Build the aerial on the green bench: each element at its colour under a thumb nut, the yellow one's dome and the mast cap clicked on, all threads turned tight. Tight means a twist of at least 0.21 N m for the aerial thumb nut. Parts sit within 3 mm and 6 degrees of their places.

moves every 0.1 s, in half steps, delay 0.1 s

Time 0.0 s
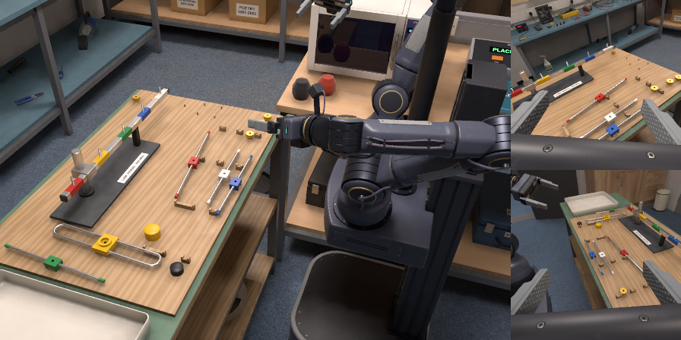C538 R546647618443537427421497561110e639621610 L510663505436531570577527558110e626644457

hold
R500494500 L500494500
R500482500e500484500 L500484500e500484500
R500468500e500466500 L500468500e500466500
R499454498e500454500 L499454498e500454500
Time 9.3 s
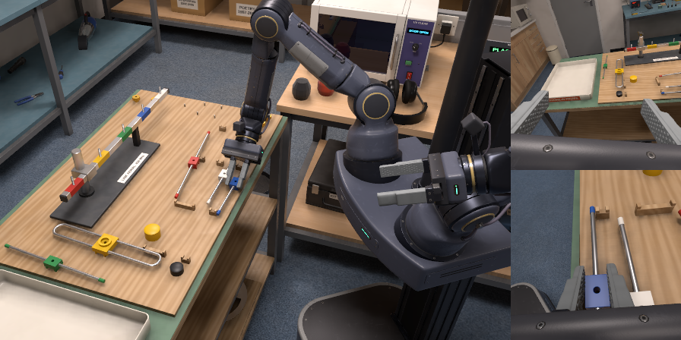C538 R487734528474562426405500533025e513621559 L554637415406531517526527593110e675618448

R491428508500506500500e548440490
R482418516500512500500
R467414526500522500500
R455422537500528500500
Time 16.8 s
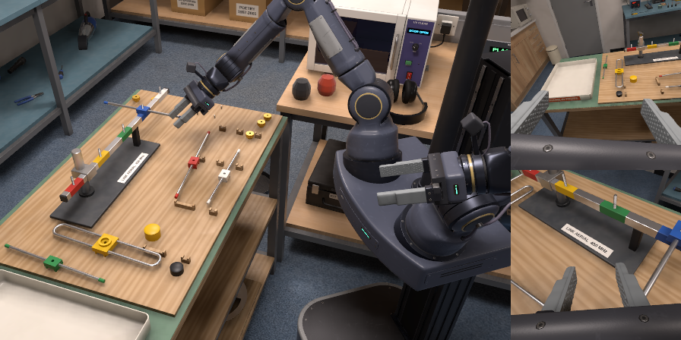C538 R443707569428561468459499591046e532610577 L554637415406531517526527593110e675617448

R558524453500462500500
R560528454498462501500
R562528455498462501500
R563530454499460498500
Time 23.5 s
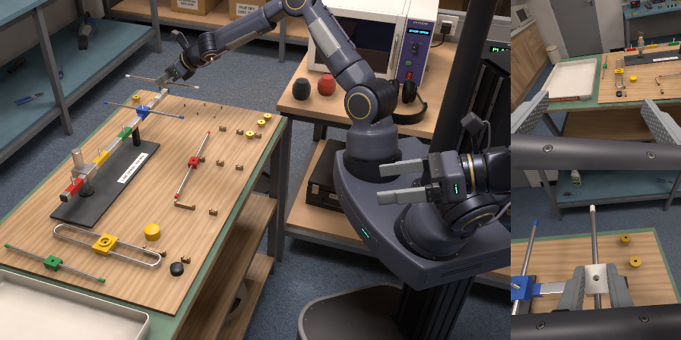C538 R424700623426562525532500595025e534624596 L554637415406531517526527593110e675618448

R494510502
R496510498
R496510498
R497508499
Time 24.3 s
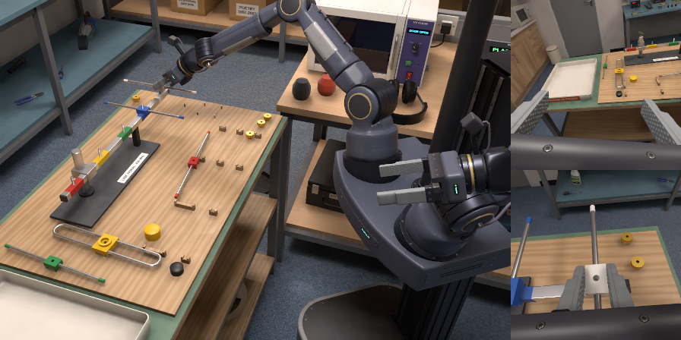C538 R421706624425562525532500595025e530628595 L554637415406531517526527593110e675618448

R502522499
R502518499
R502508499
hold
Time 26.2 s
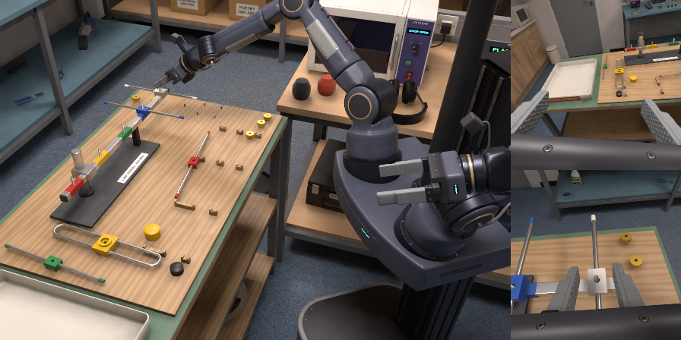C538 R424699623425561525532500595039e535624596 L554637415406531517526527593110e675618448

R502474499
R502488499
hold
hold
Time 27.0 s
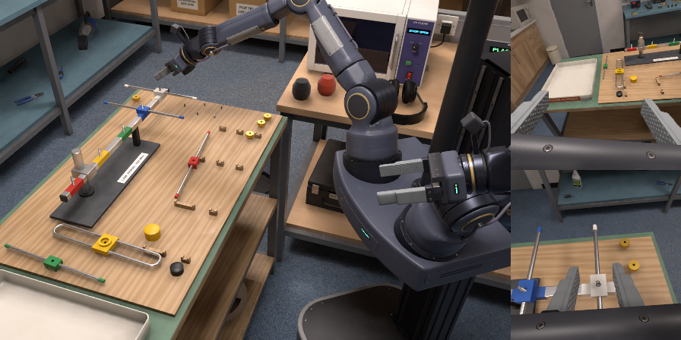C538 R423695621425561525532500595039e536623594 L553636414406531517525527593110e673618445

B531528498
B539536498
B545540498
R498500497 B549543498
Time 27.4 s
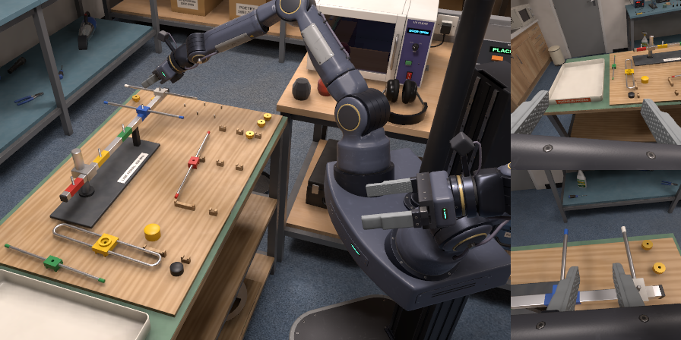C538 R414695604425561525532500595039e526623577 L542637396406531517526527593110e663618427

B550544497
B550545497
B549544498
B546541498
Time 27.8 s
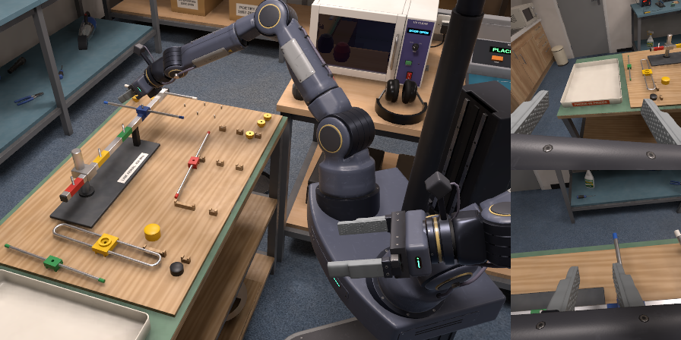C538 R400695582426561526533500594039e512623554 L527637373407531518527527593110e648618403

B539534498
B533529498
B524521499
B515513500
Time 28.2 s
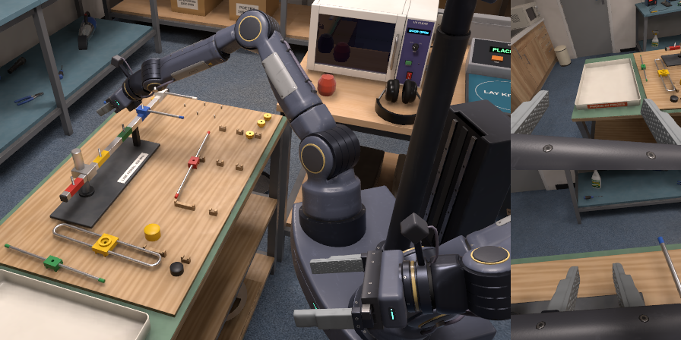C538 R391695568426561527533500594039e504623541 L517637358407531519527526593110e640618390

hold
hold
hold
hold
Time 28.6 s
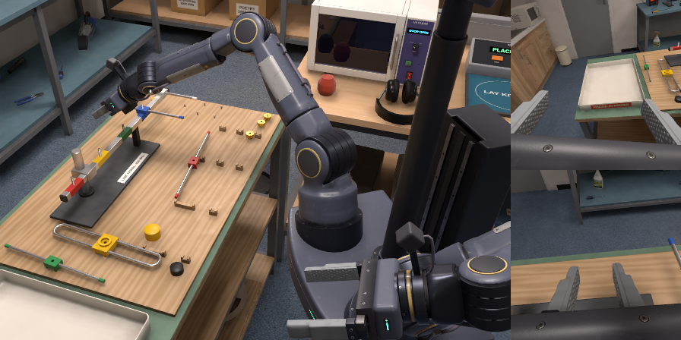C538 R389695566426561526533500594039e501623537 L516637356407531518527527592110e637618386

hold
hold
hold
R515504497500510500500e490478473
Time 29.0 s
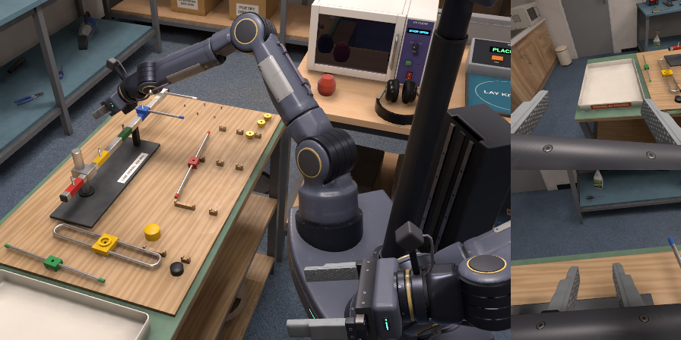C538 R389695565426561526533500594039e501623537 L516637356407531518527527592110e637618386

R531510496500520500500e483460449
R542512494500526500500e486458445
R548514497500530500500
R551516498501534502508
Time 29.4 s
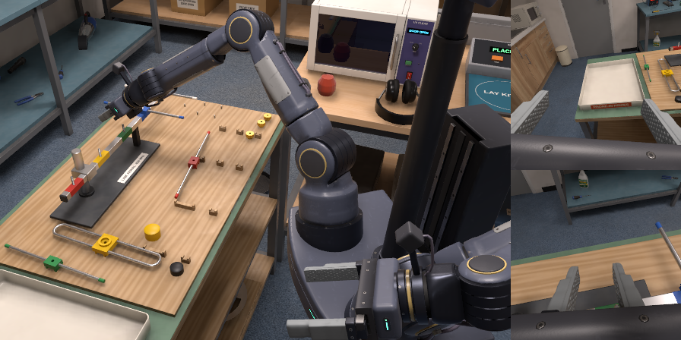C538 R395697565430562536546500589039e499617530 L516637355407531518527527593110e637618386

R556518497501536502500
R559518495501538502500
R560520497501538502500
R561524494501538502500
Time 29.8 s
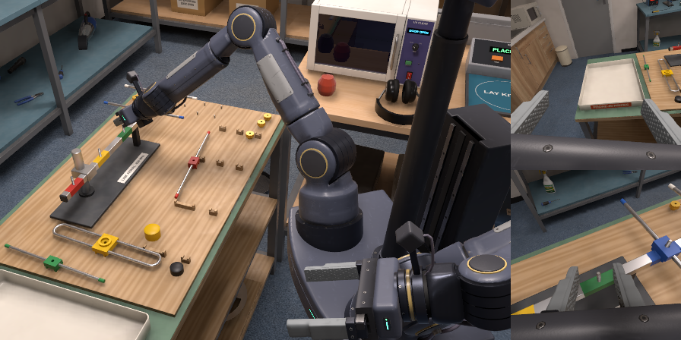C538 R407701564441560554567500574046e500614528 L516637356407531518527527592110e637618386

R561526494500538500500
R561526494500538500500
R563528495500540500500
R563528495500540500500
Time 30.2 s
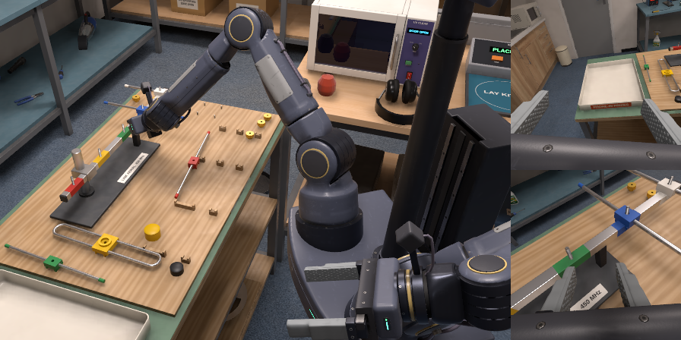C538 R421708563459560569586500551047e498615526 L516637355407531518527527592110e637618386

R563528495500540500500
R562528493502538499500
R562530493502538499500
R564532492500538500500
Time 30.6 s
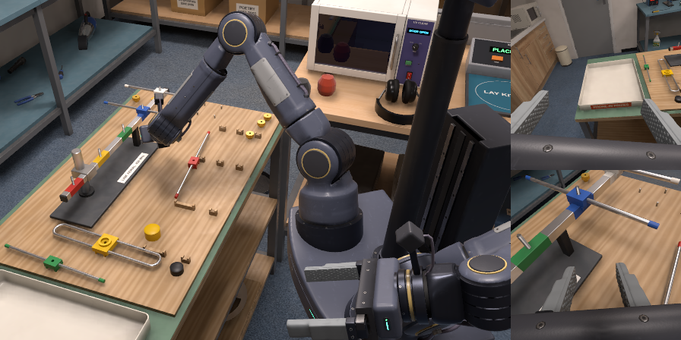C538 R432713562478559577596500528047e495617525 L516637355407531518527527592110e637618386

R563532490500538500500
R564532492502538499500
R563532490502538499500
R563532490502538499500
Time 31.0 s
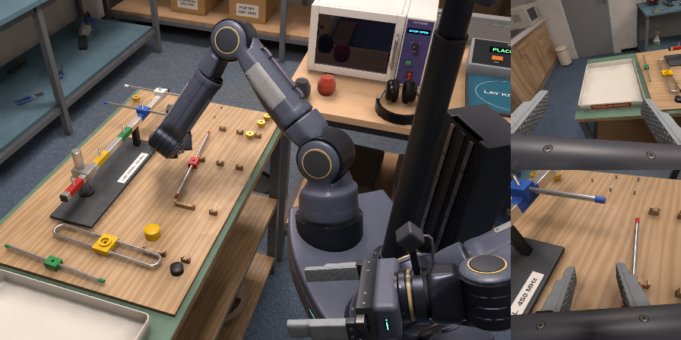C538 R447721560502559581600500498047e489622525 L516637355407531518527527592110e637618386

R557530489501536502500
R548526490500530500500
R527514494
R509504499500506500500
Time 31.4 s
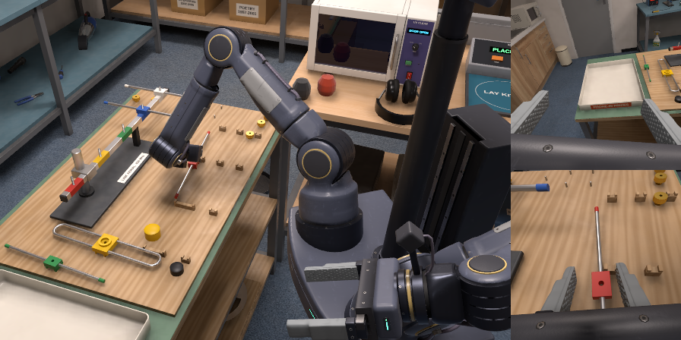C538 R456726558518559579598500478047e486626525 L516637355407531518527527592110e637618386

hold
hold
R502512503500498500500
R504526507
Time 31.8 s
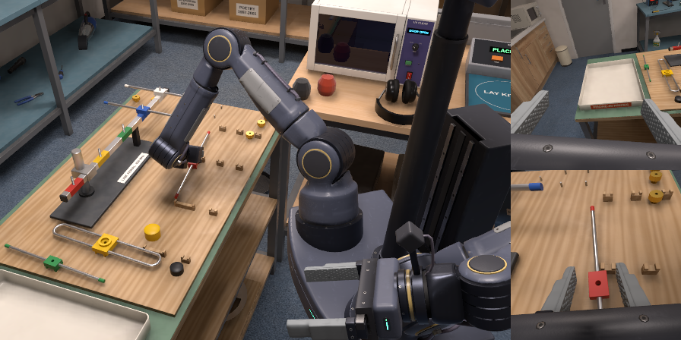C538 R456727559518559579597500478047e486627525 L516637355407531518527527592110e637618386

R504534507
R502530503500498500460
R501518502500500500460
R502508499500500500460
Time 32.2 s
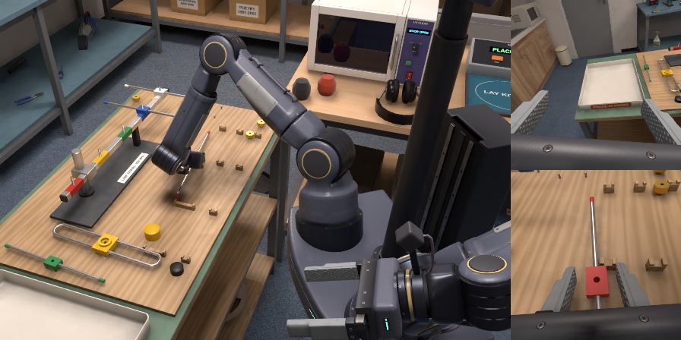C538 R456733560517559579598500478047e483631526 L516637355407531518527527592110e637618386

hold
R502498499500500500460
R502498499500500500472
hold
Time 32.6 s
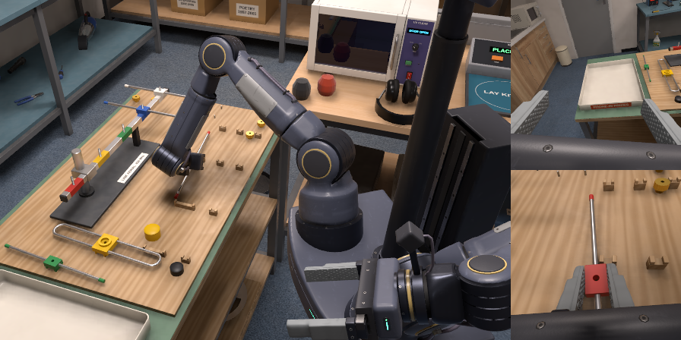C538 R456733560518559579598500478025e483631526 L516637355407531518527527592110e637618386

hold
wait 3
R500474500
R500448500
R502424499
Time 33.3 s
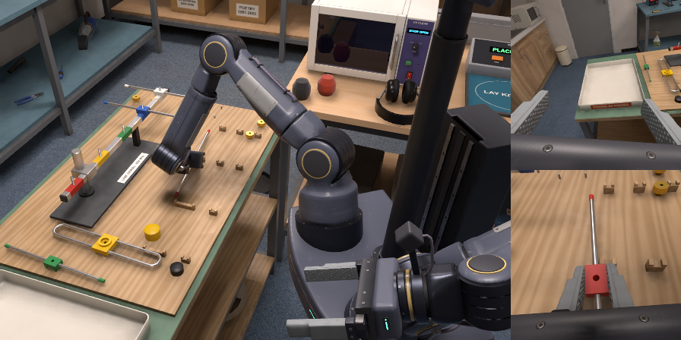C538 R456730560517558579598500478025e484630526 L515637356407531518527527592110e637618386

R502412499e544442495
R498400497500498500500
R493398493500494500500
R476406478502484499500
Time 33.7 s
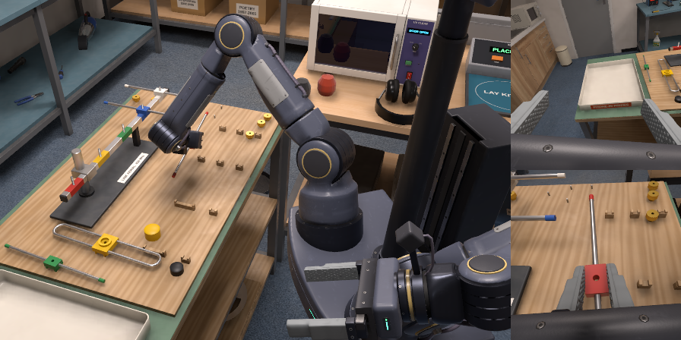C538 R456709559516559579598500480025e495615523 L516637356407531518527527592110e637618386

R456420462502472499500
R444436451500464500500
R440450448500462500500
R441464450500462500500
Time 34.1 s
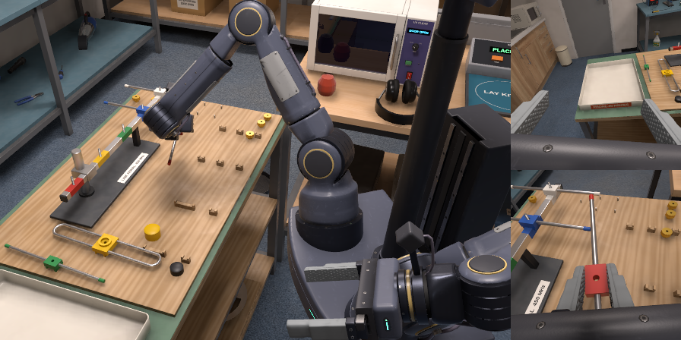C538 R447696551500559581600500500025e500608519 L516637355407531518527527593110e637618386

R441468450501464502500
R442472447501462502500
R441474445500462500500
R444478446500462500500
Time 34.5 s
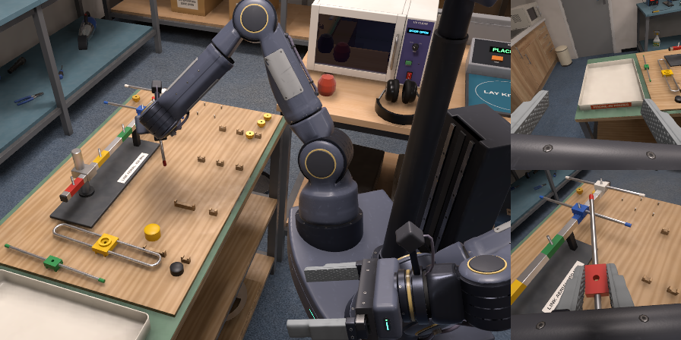C538 R434690541479558578596500526025e502605516 L516637355407531518527527593110e637618386

R441480445500462500500e502500499
R442484444500462500500
R445490448500462500500
R442494444501462502500
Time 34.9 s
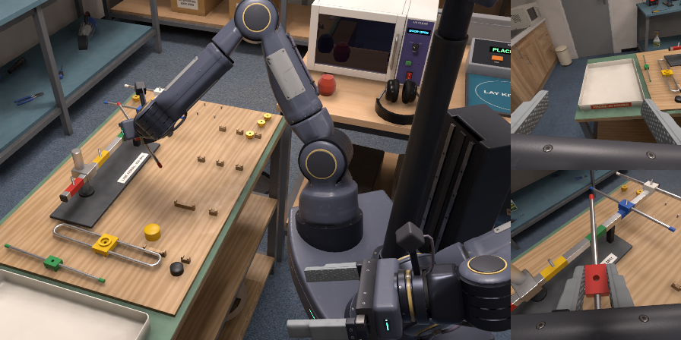C538 R420686528456558568584499554025e502605515 L516637355407531518527527593110e637618386

R444498443501462502500
R444504443500462500500
R444508443498462501500
R445516445498462501500
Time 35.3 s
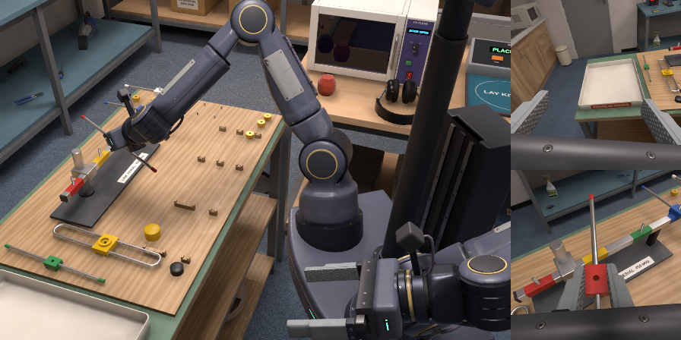C538 R408687517440558554567499575025e499607515 L516637355407531518527527593110e637618386

R446522442500462500500
R446530442500462500500
R447538441500462500500
R453542450499466503500
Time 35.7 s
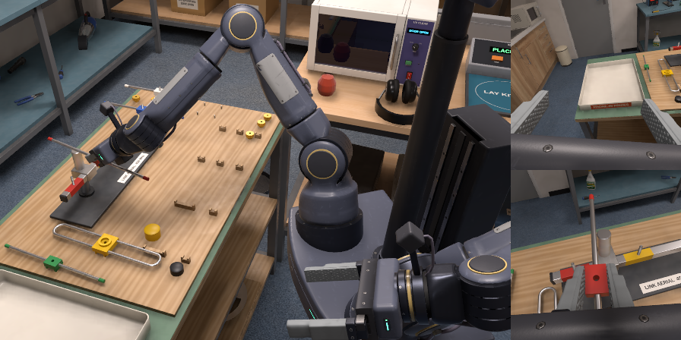C538 R398692506428558539547499588025e495610515 L516637355407531518527527593110e637618386

R463538457499472503500
R479522475500484500500
hold
hold
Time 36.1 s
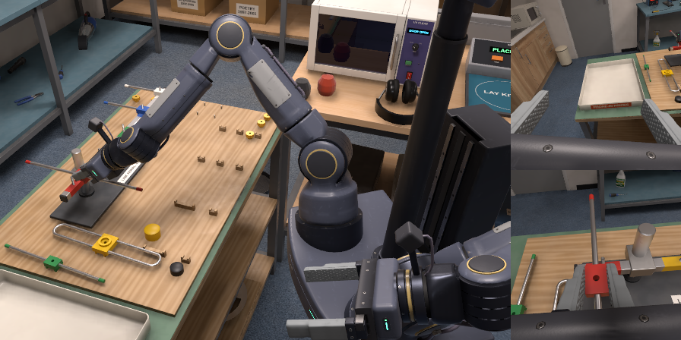C538 R391699499423558527532499595025e489616516 L515637355407531518527527593110e637618386

R503498501
hold
hold
R491498508
R478498517
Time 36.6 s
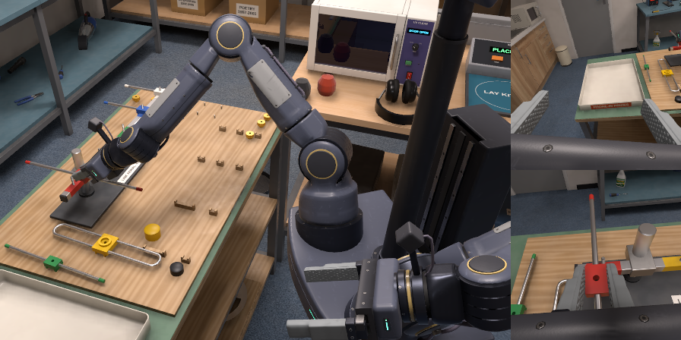C538 R391699499423558527532499595025e488616516 L516637355407531518527527593110e637618386

R471500521498500501500
R470502520
R475504516e489518509
R481504515
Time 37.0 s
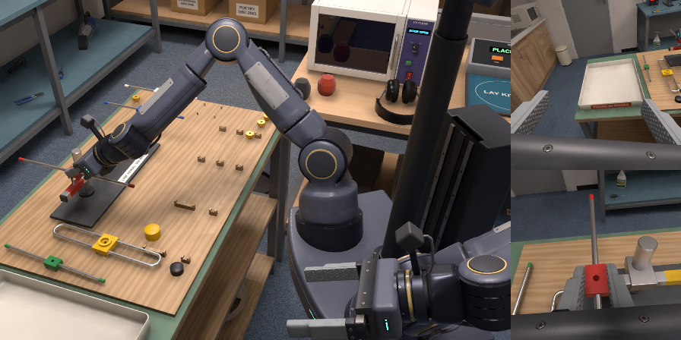C538 R384700504423558526532500595025e486619517 L516637355407531518527527593110e637618386

R489508512
R493508507
R495510503
R496510501
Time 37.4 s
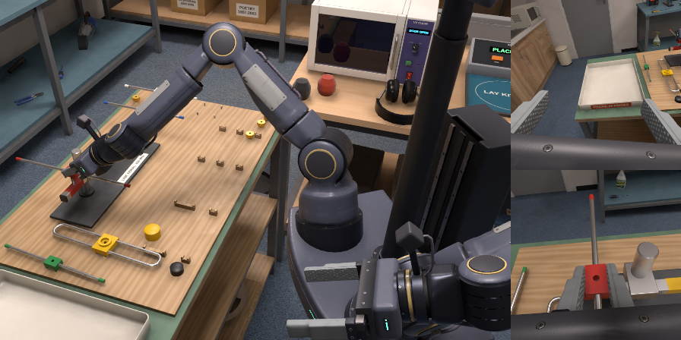C538 R382702505423558526532500595025e484622518 L516637355407531518527527593110e637618386

R496510501
R498510501
R500512500
R500516500
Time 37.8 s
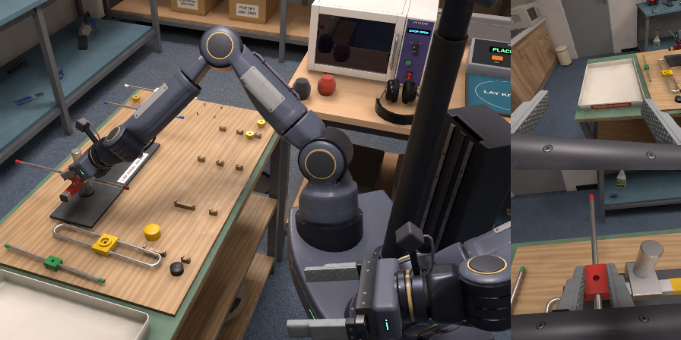C538 R381704505423558526532500595025e483623518 L516637355407531518527527593110e637618386

R500518500
R501520502
R501522502
R503522501
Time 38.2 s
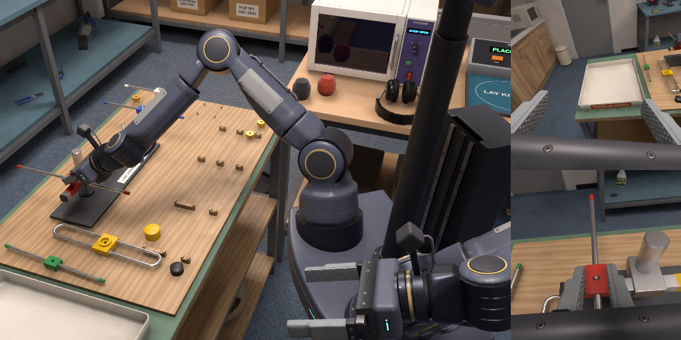C538 R381708505423558526532500595025e482625518 L516637355407531518527527593110e637618386

R502512499
R500506500
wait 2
R500502500500500500514
R500500500
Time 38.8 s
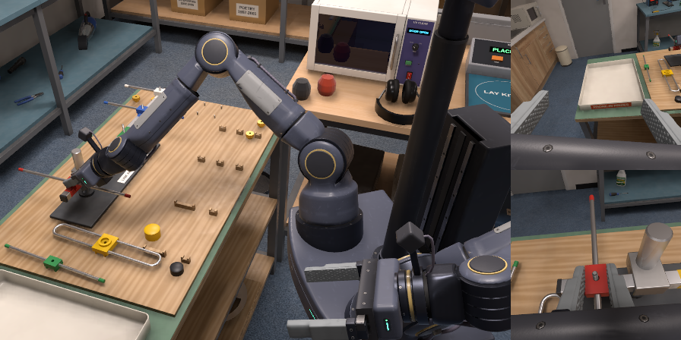C538 R381710505423558526532500595025e481627519 L516637355407531518527527593110e637618386

hold
hold
hold
hold
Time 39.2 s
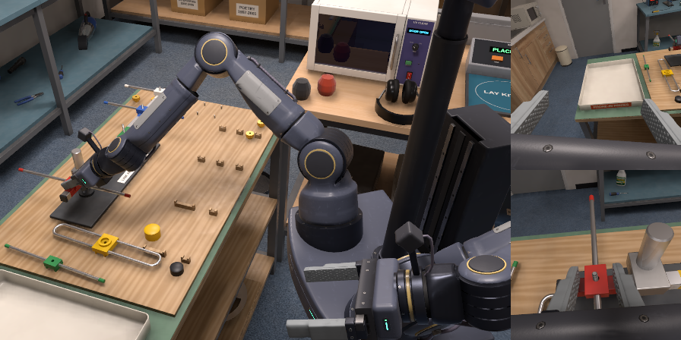C538 R381710506423558526532500595039e481627519 L516637355407531518527527593110e637618386

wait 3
R513476494
R525456484
R542452458501502502500
R556468435501504502536
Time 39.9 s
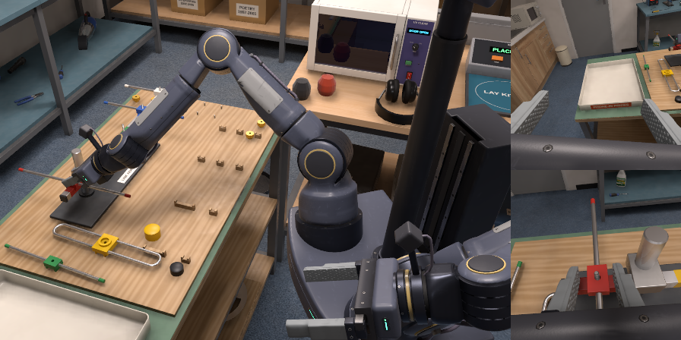C538 R384705503423557527532500595039e484622517 L515637355407531518527527592110e637618386

R564484418
R566502414501504502500
R564526415501504502500
R558550420501504502500
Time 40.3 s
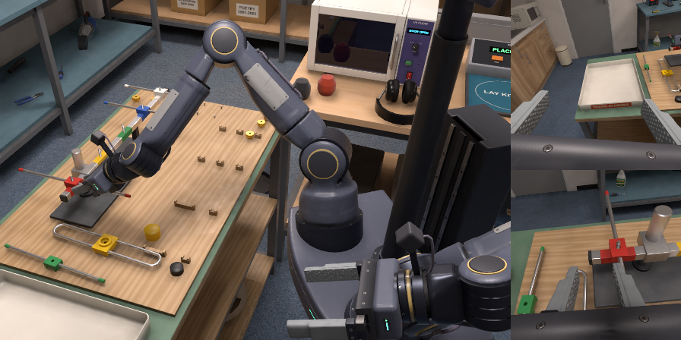C538 R395703489423556529534500594047e484619513 L516637355407531518527527593110e637618386

R547574436
R536588453500502500500
R527588468498502501500
R517574479
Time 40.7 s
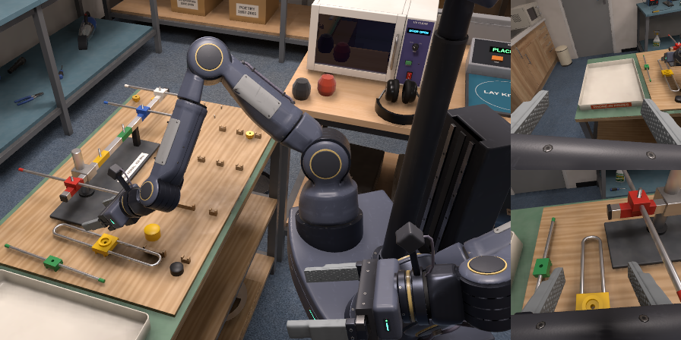C538 R405716475423556530536500593075e475627506 L516637355407531518527527593110e637618386

R508542490
hold
R503500501
hold
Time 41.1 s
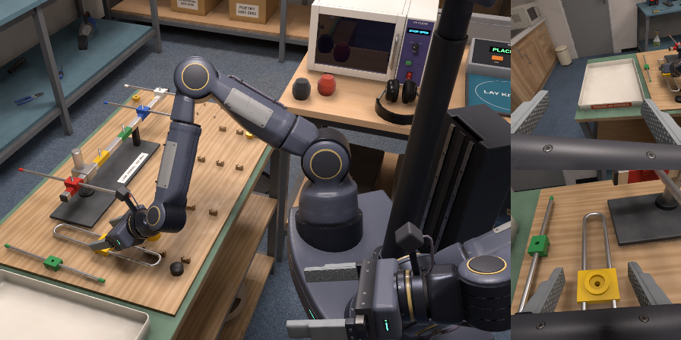C538 R407726472423555530537500593075e469635503 L516637355407531518527527593110e637618386

R501500502
R497512502
R495524503502502499500
R497532502
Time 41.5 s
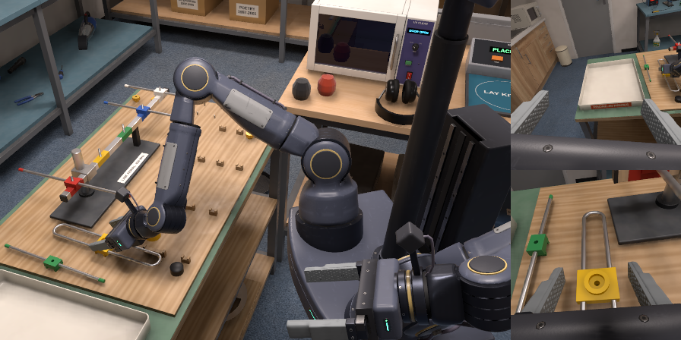C538 R407728473423556531537500593075e469636503 L516637355407531518527527593110e637618386

R498528501500500500460
R500518500500500500460
R500506500500500500460
R502500499
